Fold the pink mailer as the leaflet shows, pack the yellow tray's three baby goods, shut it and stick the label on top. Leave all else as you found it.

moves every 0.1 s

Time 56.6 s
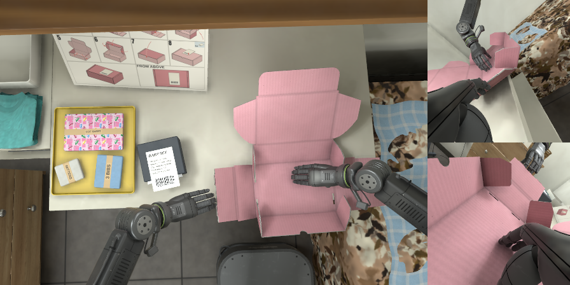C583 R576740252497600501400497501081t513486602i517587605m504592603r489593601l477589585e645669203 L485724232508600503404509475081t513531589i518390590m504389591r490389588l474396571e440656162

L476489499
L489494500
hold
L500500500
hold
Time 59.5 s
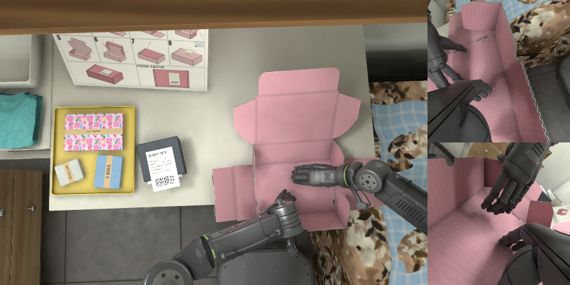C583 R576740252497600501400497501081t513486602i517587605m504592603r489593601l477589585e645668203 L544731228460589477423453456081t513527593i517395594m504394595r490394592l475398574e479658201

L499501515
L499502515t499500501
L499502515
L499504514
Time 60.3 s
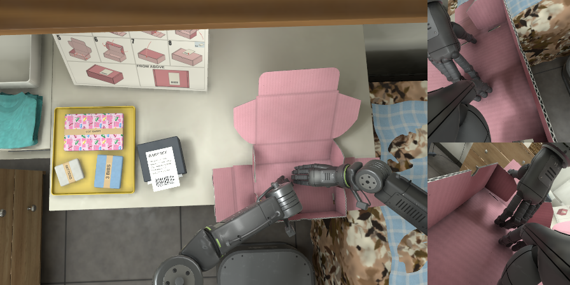C583 R576740252497600501400497501081t513486602i517587605m504592603r489593601l477589585e645668203 L543734238458588476424452456081t512527593i517395594m504395595r490394592l475398574e483659203

hold
hold
L499502501499500500500t500499500m498498500
L499502500
Lm497498499
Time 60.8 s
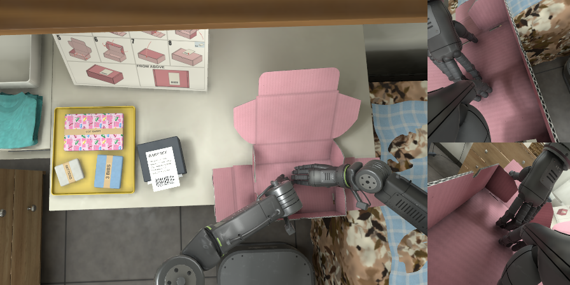C583 R576740252497600501400497501081t513486602i517587605m504592603r489593601l477589585e645668203 L543734239458588477424452456081t512527592i517395594m505395595r490394592l475398574e484660203

R502507498t500501500i501506498l500502499 Lt500499501i500499500m498499500r500502502l501502502
R502489499t499497499i500508496m500504499r500504498l499505496 Lt500495504i500501501m499501501r500505504l501504505
R501468499t501490495i500513494m500508496r500510494l499509493 Li500502501
R501447500499502499500t502485490i500516489m500514490r500513491l499511490e515466503 Lt500495503m499501501r500504503
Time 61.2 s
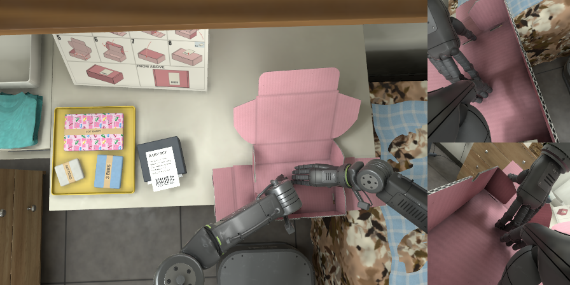C583 R577736252498600500400498501081t512483601i517594602m503596602r489597599l476594581e647666203 L544734239459588476424452456081t513526594i517396594m505396595r490398595l476402578e484660203

R503439499499505499500t501488491 Li500502501m499501501l500501501e502497501
R509445499496514499500t498494494i500510491m500508494r500507494 Lt500496502
R516455500494522499500t499497497i500504496r500504497l499503496 Lm499501501
R520465501492529499500 Lt500498501m499501501
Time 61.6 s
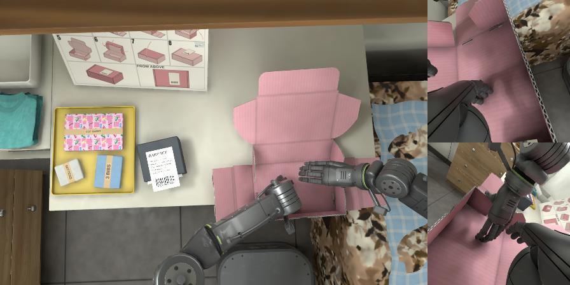C583 R579717252499600497401500516081t512471592i517607592m503608593r489608590l476601575e654653202 L544734239459588476424452456081t512524595i517398595m504396595r490400596l476403579e484658203

R522471501492531498500 Lt500500501i500499500
R522474501491531498500 Lt500501500i500498499m499500501
R521476501491531499500e514474491 Le501502500
R515484502490531502500 Lt500501499
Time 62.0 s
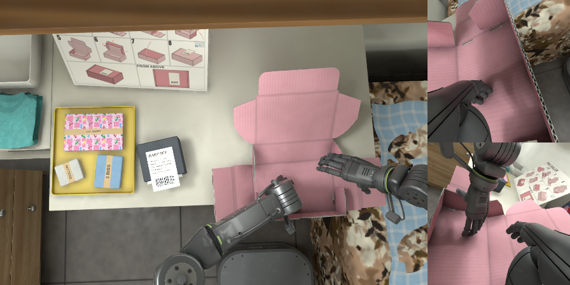C583 R587707252498599487414505551081t513471591i517608592m503608593r489609590l475601574e661643198 L544734239459588476424452456081t513525595i517396594m504396596r490400596l476403579e484658203

R508494502489531505500 Lt500499500m500500501r500501501l500501501
R503501503488530508500
R501503504488530510500 Lt500499501
R501503506488530510500
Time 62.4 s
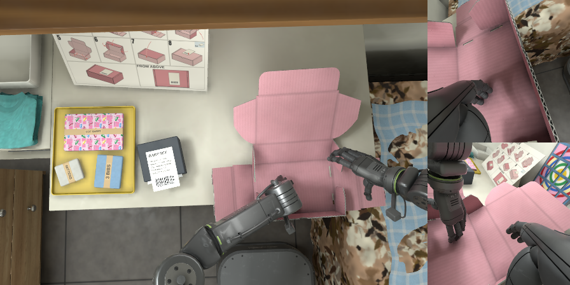C583 R589706254483596476439509578081t513471591i517608592m503608593r489609590l475601574e663641197 L544734239459588477424452456081t513526594i517396594m504397596r490401597l476404580e484658203

R500502507489531510500e500498500 Lt500499500
R500501509489531509500e498494501
R500501510489530509500
R500501511488530510500
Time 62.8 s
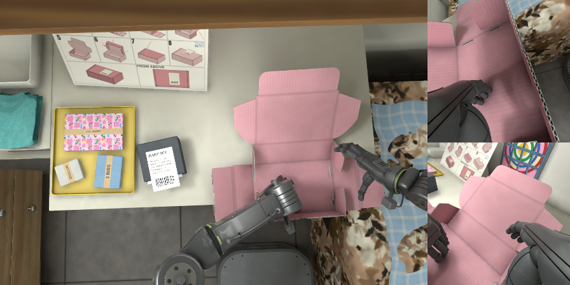C583 R589706256465590473466514593081t513471591i517608592m503608593r489609590l475601574e663640197 L544734239459588477424453456081t513527593i517396594m503397596r490401597l476404580e484659203

R499501513489530510500 Lt500496503i500501501m500501501
R496505515489530511500 Lt500494504i500503502
R494511516490529511500
R492525512491525511500 Lt500497502i500501501
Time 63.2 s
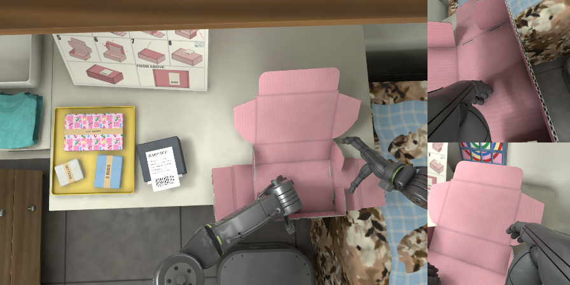C583 R587708262442579479503528596081t513471591i517608592m503608593r489609590l475601574e661640198 L544734239459588477424452456081t513523596i517398596m503397596r490401597l476404580e484659203

R492535506494520509500e487516510 Lt499500500i500499500e503502500
R494533497497512506500e493514505 Li500499499m500500501
R497522489e499509501 Li500501500m500502502r500502501l500502501e502499500
R500511482503502500500
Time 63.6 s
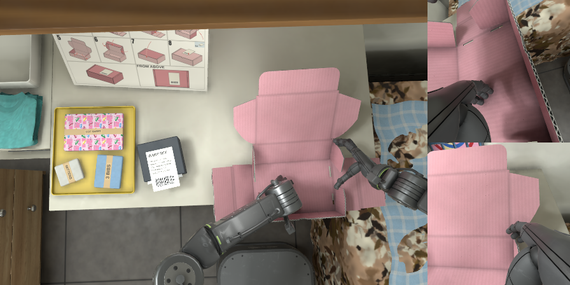C583 R585719263433572486517534592081t513471591i517608592m503608593r489609590l475601574e659645200 L544734239459588477424453456081t513523596i517398596m503397596r490401598l476405580e484659203

R501503479506500499500
R501501477508500499500
R500501477508500499500 Li500499500
R500502477508500498500
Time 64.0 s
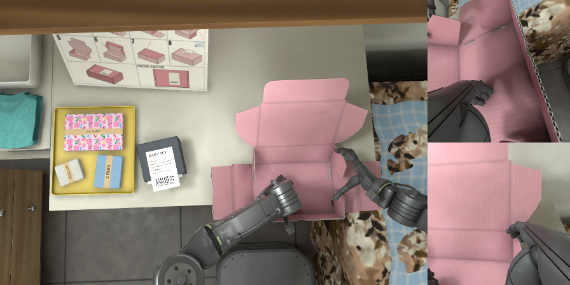C583 R586719256433574492518526595081t513471591i517608592m505609592r489609589l475601574e665649195 L544734239459588477424453456081t512523596i517398596m504399597r490402598l476406581e484658203

R500504477508500498500m498499501
R501505478507500499500
R501507479505500499500r501498501
R501508479503500500500
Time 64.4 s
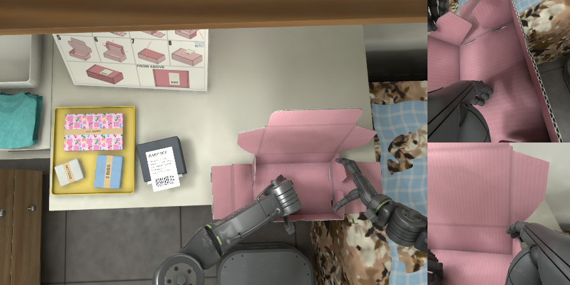C583 R586721249435576499518517597081t513471591i517608592m505609593r489610589l475602574e670655190 L544734239459588477424453456081t512523596i517397596m504399598r490402598l476406581e484658203

R500510481m497498501e505510492
R500510486503500499500e503509494 Lt500501500
R500509492506500499500m495499501
R499509496508500498500r501497502
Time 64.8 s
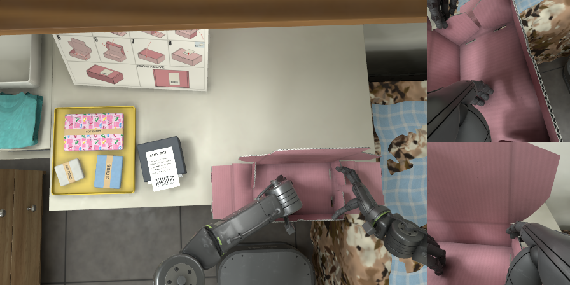C583 R586723243436576504518511598081t513471591i517608592m506607593r489610589l475602574e672659187 L544734239459588477424453456081t512524596i517397596m504399598r490402598l476406581e484658203

R499509498508500498500m494501500
R499509498508500498500
R500509499508500499500m494501500r501497502
R500507499505500499500m494501500
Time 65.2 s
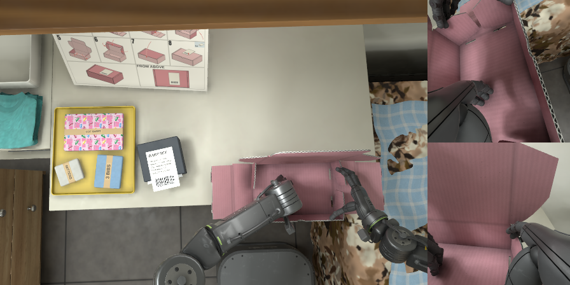C583 R586725243437577513518499598081t515470591i517608592m505607594r489609589l475602574e672664184 L544734239459588477424453456081t513524596i517397596m504399598r490402598l476406581e484658203

Rt498501501m494501499
Rt495502501m494501499
Rt494502502r503496503
R498505500501501500500t493503502m493502499
hold
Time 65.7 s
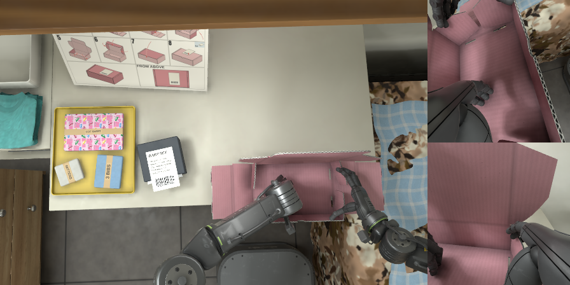C583 R587726243437577514518497598081t516469590i517608592m504607594r488609589l475602573e672664184 L544734239459588477424452456081t513524596i517397596m504399598r490402598l476406581e484658203

Rt492503503
Rt492504503
R499505500500500499500t493501501i500502498m493505496r504498501l499503496
R498503500496500499500t492501500m493505495r504498500
R498500500492500499500m493506495r504498500
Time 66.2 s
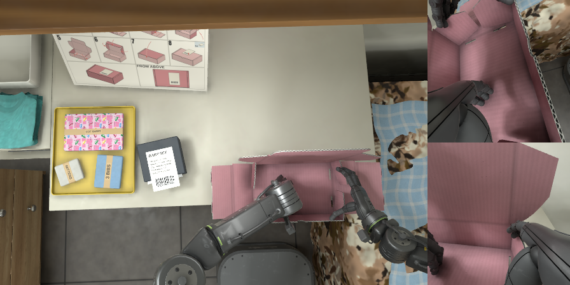C583 R586726243437577512518499598081t515470590i517609590m504609592r488611588l475603572e672664184 L544734239459588477424452456081t513524596i517397596m504399598r490402598l476406581e484658203

R501499499491497499500t492500499m492505496
R504499497492493500500r505496503
R506500496493490500500
R506500496493490500500t503499499r505494504
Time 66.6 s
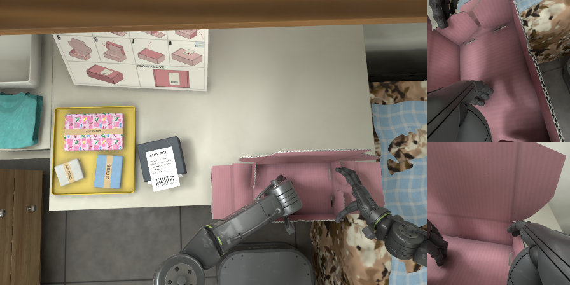C583 R587725242438578500510508599081t507470589i517610590m504612590r489614586l475604571e673659186 L544734239459588477424452456081t513524596i517397596m504399598r490402598l476406581e484658203

R504500498495493500500t505499500
R502501499496496500500t505499500m491502499r505493505
Rr505492505
hold
